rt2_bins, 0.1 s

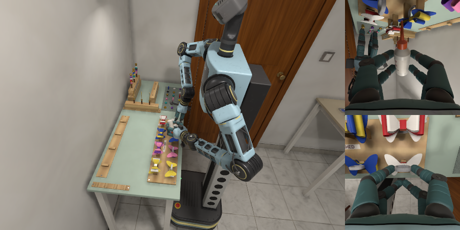R 221 -179 97, 18 2 -98, 3 -100 -1, 30, tips 18 -22 131, 19 24 131, -19 6 130, -19 -7 130. L 252 -16 170, 59 -74 -31, 78 62 0, 27, tips 19 21 131, 19 -22 131, -19 -22 131, -19 21 131. Base. Camera 197 806 963, 5 -76 -65, -99 -12 7

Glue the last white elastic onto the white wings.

0 128 128 126 128 128 128 221 128 128 128 128 128 128 128 128 128 128 128 128 128 128 128 128 128 128 226 128 128 128 128 128 128 128 128 128 128 128 128 128 128 128
